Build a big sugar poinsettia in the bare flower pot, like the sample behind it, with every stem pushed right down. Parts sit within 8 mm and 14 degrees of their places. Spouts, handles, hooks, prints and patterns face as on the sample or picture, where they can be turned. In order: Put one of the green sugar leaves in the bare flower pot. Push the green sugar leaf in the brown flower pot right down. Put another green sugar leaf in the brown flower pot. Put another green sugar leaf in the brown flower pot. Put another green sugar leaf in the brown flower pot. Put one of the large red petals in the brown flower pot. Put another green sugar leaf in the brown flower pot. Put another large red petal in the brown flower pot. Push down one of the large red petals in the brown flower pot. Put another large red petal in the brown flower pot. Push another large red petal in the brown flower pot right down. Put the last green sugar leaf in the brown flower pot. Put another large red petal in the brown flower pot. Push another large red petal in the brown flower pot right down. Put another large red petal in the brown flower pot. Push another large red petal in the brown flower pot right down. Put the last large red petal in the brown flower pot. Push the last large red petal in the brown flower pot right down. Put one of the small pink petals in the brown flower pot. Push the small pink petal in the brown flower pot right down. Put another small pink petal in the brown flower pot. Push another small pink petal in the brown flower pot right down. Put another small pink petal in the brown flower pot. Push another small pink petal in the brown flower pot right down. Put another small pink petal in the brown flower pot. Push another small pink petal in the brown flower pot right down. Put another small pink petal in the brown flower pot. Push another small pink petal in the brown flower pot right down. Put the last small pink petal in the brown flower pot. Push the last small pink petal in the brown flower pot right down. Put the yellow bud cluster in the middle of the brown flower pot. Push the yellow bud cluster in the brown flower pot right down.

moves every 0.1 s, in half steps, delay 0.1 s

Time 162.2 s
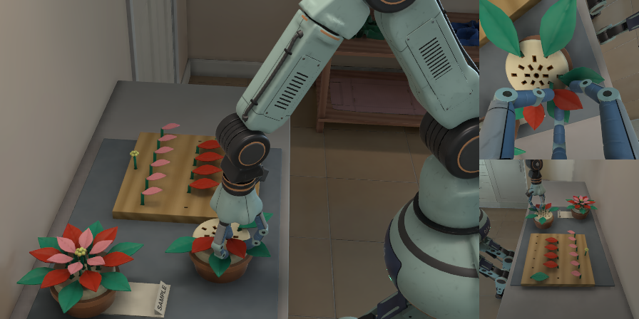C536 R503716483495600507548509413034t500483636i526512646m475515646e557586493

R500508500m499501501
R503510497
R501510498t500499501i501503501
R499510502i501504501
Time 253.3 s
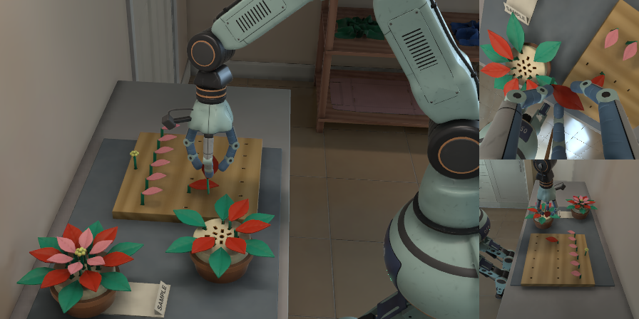C536 R491699518500599484498516599034t500481647i526515648m477512647e558586511

R504524442498442499500
R502528458498460499500
R503528475498476499500
R501518492
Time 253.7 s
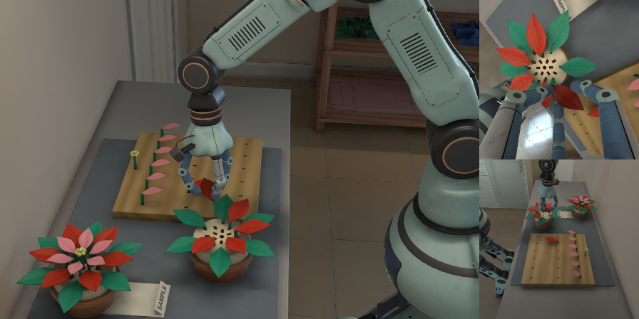C536 R492703506508598484457518589034t500481647i526515648m477512647e554588507

R501506498
R500500500
R500500500500500500500
hold
R497510501503498503500
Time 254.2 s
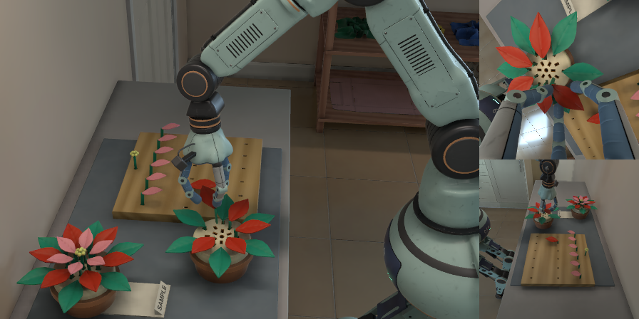C536 R492705505509598484454518587034t500481647i526515648m477512647e553589507

R495520502505494504500
R497518501505494504500
R500510500502496505500
R503504499502496507500
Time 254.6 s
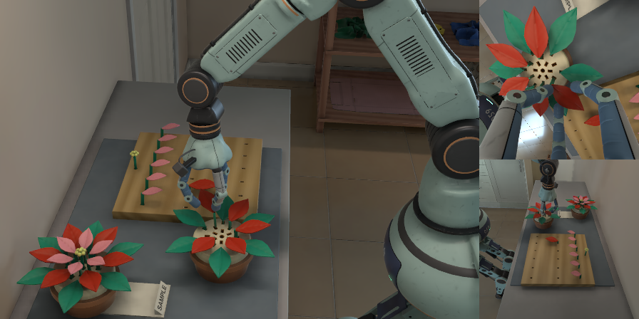C536 R492709505507599487450515586034t500481647i526515648m477512647e552590506

R505504498504496508500
R504502495509496510500
R504500495513496511500
R501500496510498508500
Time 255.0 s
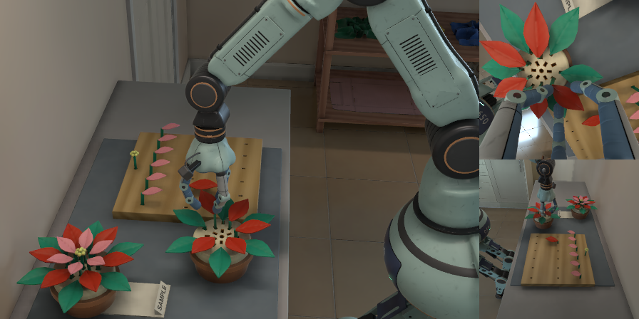C536 R492710505502600490447509584034t500481647i525515648m477512647e554588505

hold
hold
hold
hold
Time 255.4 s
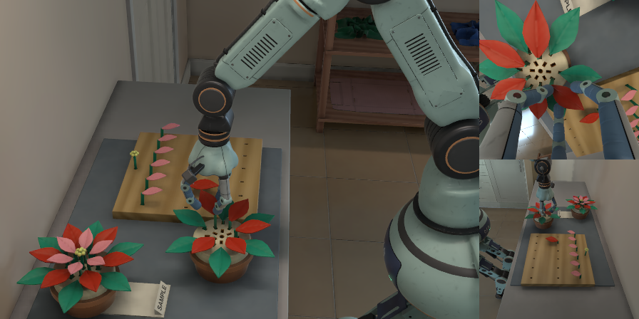C536 R492710505498600495446503584034t500481647i525515648m477512647e555587504

R500502500506504502500
R501506498509506505500
R501508496511506506500
R502510494512504507500i496498499m500501500
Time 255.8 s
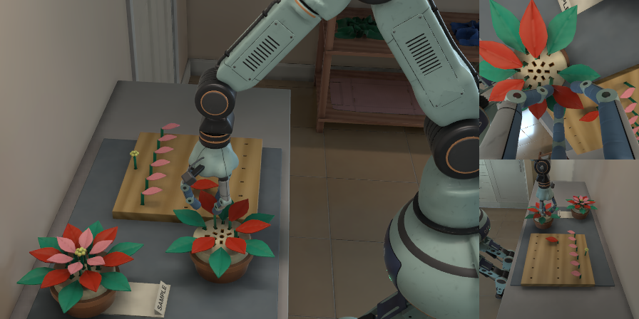C536 R492710505496600498448500585034t500482646i525515648m477512647e556586503

R501510496509502505500i496497499m499502500
R501512496506500502500t500499501m499503500
Rm500502499
R500508500502500501500i496498499m502500499
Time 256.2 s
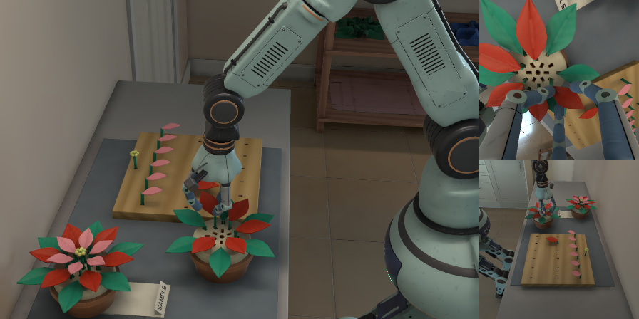C536 R493711504493600504450493586033t500484645i524513647m475515647e557586502

Ri496499499m504498499
hold
Rt500497502i499501499m503497500
R503510499508500503500i500502499m503496499
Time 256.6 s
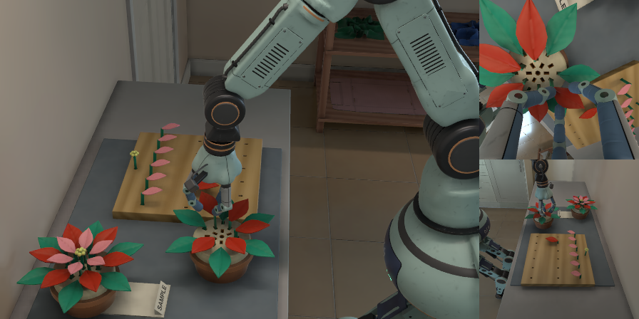C536 R493711504492600505450492586031t500486644i523513647m476515647e557586502

R503510497513500505500m503495499
R505510493513500505500t500496502m504495498
R502510494509500503500
R501508498506500502500i500499500m503500499
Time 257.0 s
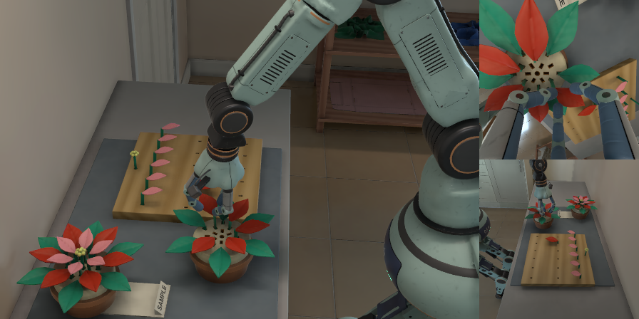C536 R493711503489599512450484585027t500488643i523515646m478510646e558585500

Rt500495502i499498500m501504500
Rm499506501
Ri499499500m497507501
Rt500497502m498505501
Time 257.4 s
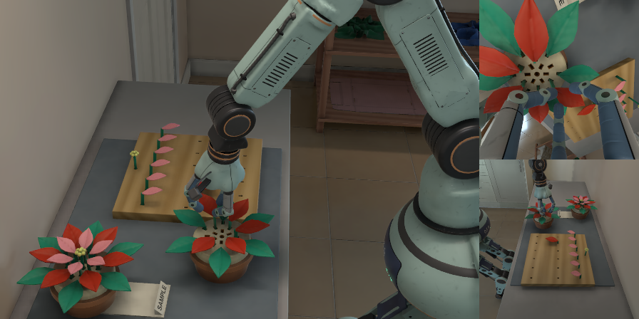C536 R493711503488598514451482585027t500488643i523513646m478513646e558585500

R500498500t500499501m501499500
R500490500t500499500i501501500m501496499
R498490506497502497500t500497500i503502500m499497499
R495494509493502495500t500489501i507504500m495502500
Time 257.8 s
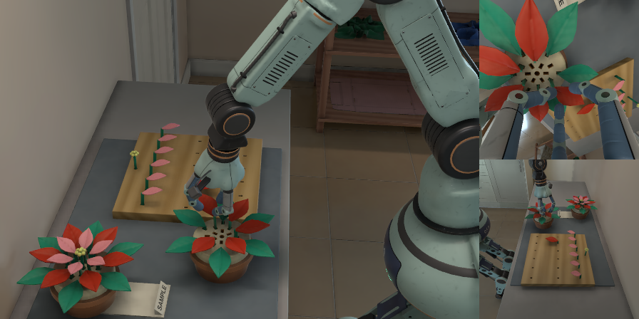C536 R493710503488598514450482585029t500487643i524513646m477513646e558585500

R491498512492502493500t500483502i507504500m494504500
R491502512492502493500t500484502i503502500
R494502511492502493500t500490502
R494502511492502493500t500495501
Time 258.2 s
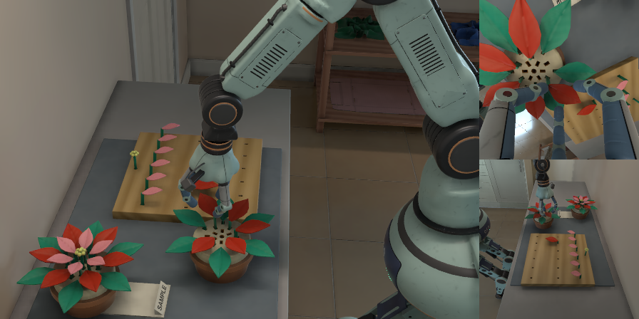C536 R492710505494600508451490587049t500470645i530517647m471516646e557586501

R491500512491502495500
R492502510489502494500
R494502511490502492500t500499500
R494504511492502493500
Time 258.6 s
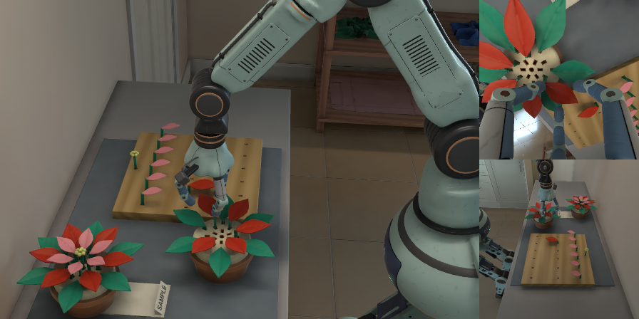C536 R490710507499600501452499588051t500467646i529517647m471516646e554588504

hold
hold
hold
R499504502
R499508504
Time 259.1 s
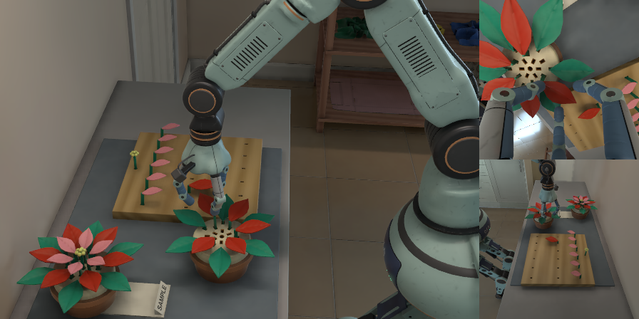C536 R490711508501600498453502588052t500466646i529517647m471516646e552589505

R499508502
R503508499t500500501
R503510499
R503512499
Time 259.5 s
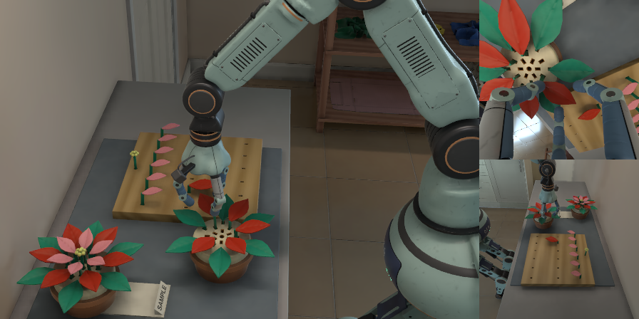C536 R490711508501600498453503588051t500467646i529517647m471516646e551590505

R501514503
R499516504
R499518502t500497502
R503518499
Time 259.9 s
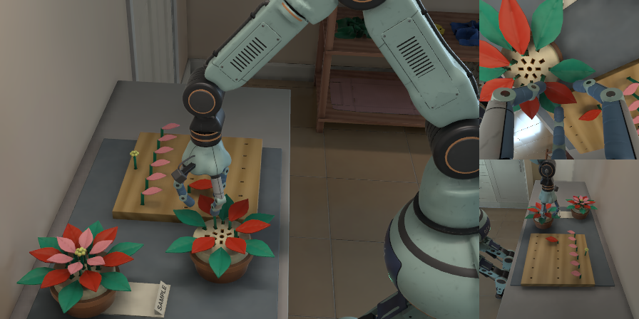C536 R490712509502600497453504588050t500468646i529517647m471516646e551590505

R503518499t500495502
R500520500t500493503
R499520502t500491503
Rt500490504
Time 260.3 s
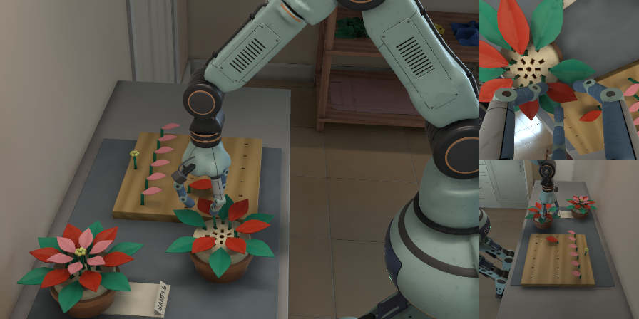C536 R490712509502600496453504588048t500471645i529517647m471516646e551590505

Rt500488504
Rt500487504
Rt500486504
Rt500484505
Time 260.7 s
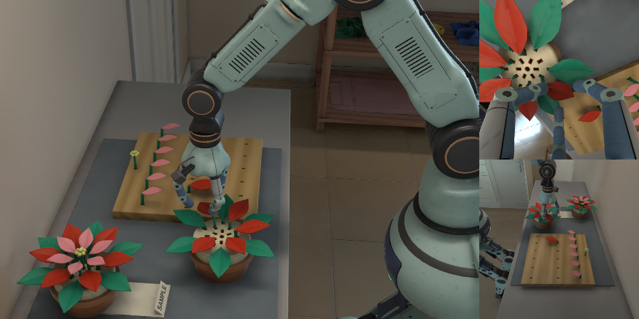C536 R489713509501600497453504588048t500472645i529517647m471516646e550590506

Rt500484505
Rt500487503
R504502495t500494501
R505500491t500497500
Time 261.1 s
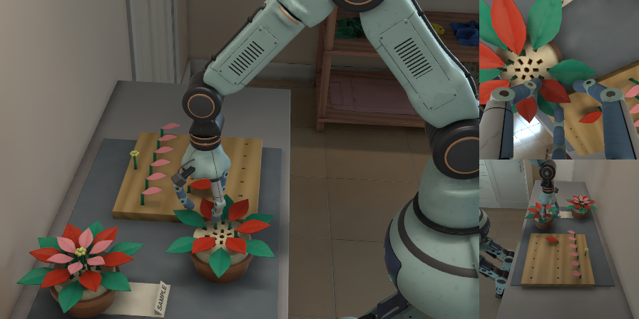C536 R490714509502600497453503588056t500459649i529517647m471516646e550591505

R503498491t500501499
R502496494t500505499
R503498497t500508498
Rt500508498
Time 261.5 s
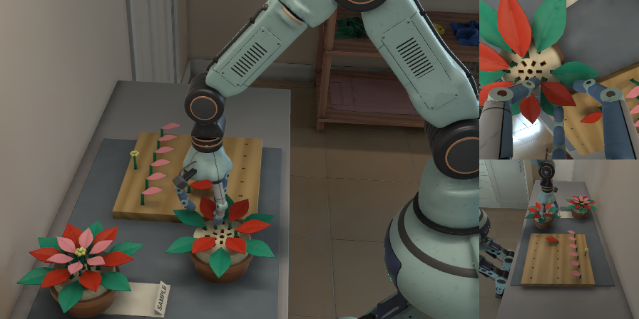C536 R490714507501600498453502588057t500458648i529517647m471516646e551590505

hold
hold
R497502501
R497504503
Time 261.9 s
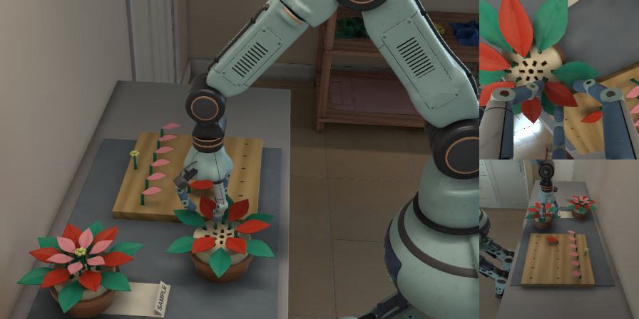C536 R491714507501600498453502588052t500465647i529517647m471516646e551590505

R499506504
R499508504
R499510504t500501500
R498512506
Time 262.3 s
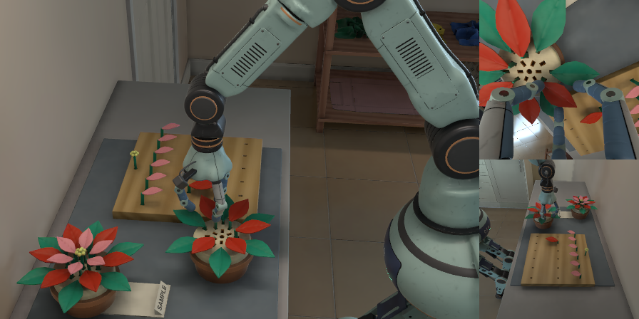C536 R490714508501600498453503588053t500465646i529517647m471516646e550590505

R498514506t500502500
Rt500503500
Rt500504500
Rt500505500
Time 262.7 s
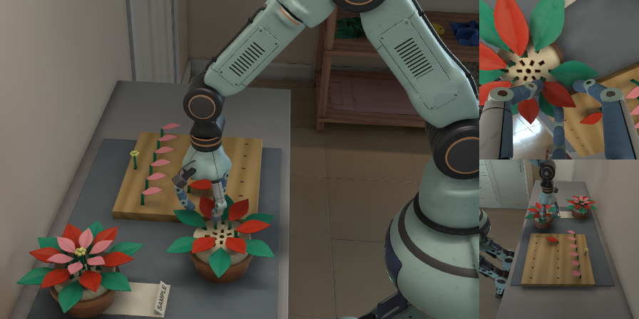C536 R490714508502600496453504588054t500463646i529517647m471516646e550591505

hold
Rt500506500
hold
Rt500506500
R498514506
R497514508t500506500
R497514508
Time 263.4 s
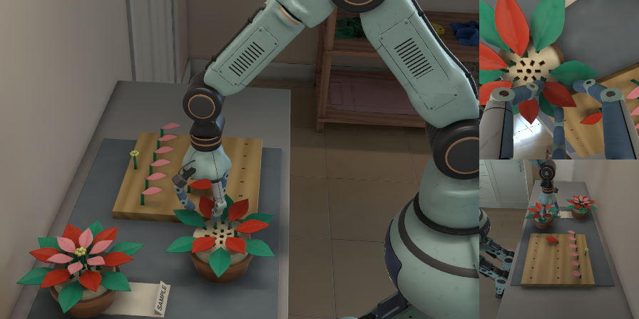C536 R490714508502600496453504588052t500465646i529517647m471516646e550591505

R498514506t500506500
R498514506t500506500
hold
Rt500507500
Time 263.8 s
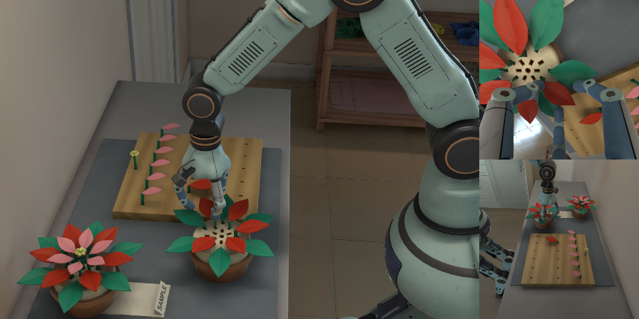C536 R490714509502600496453505588052t500465647i529517647m471516646e549591506

hold
hold
R499512502t500505499
R501508498t500504499i499499500m501500500
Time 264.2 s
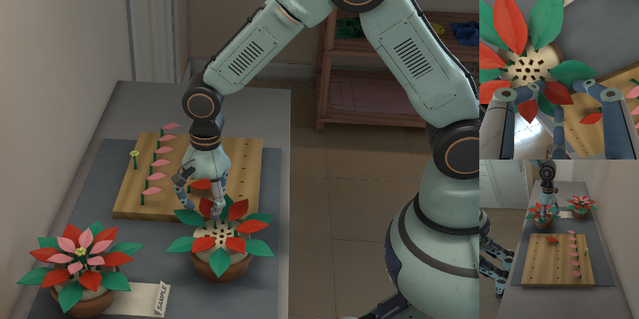C536 R490714509502600496453505588051t500466647i529517647m471516646e549591506

R501504498
R501498498t500503500
R501496498
R501490498
